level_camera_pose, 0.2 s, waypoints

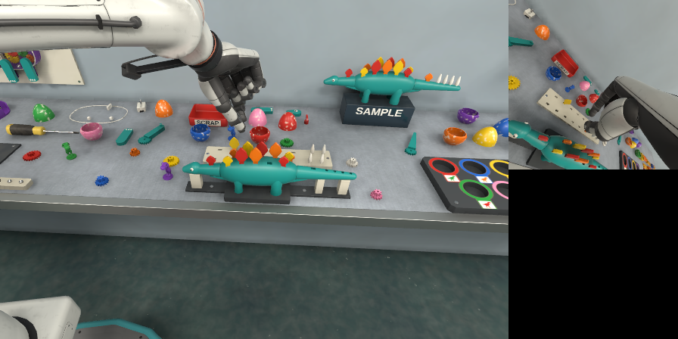R -29 338 570, 34 94 3, 11 -7 99, 3, tips 21 49 177, 23 84 178, 9 63 103, -14 58 91, -31 56 82. Base. Camera 491, 0 65 76, 100 -1 0
R493585392534594503511493599003t500500500i500500500m500500500r500500500l500500500 B500500500

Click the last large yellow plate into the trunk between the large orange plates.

R489591402534594504511492599003m501500502r500499502l500500502
